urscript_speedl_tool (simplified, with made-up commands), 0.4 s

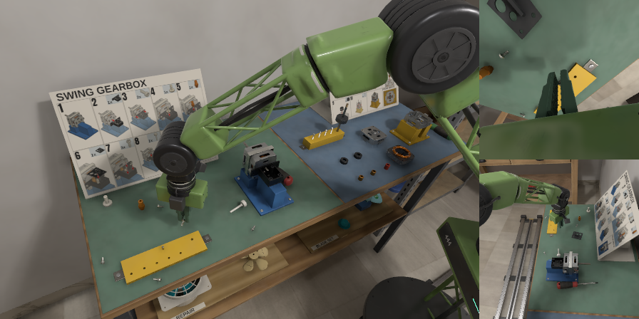R -93 641 458, 1 100 -2, 98 -1 -20, 8. Base. Camera 680, 5 67 74, 100 -8 0

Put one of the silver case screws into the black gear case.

speedl(in_tool([0.129, 0.152, -0.092, -0.05, -0.17, 1.55]), a=5)
rq_move(255)
set_base([0.000, 0.000, 0.000])
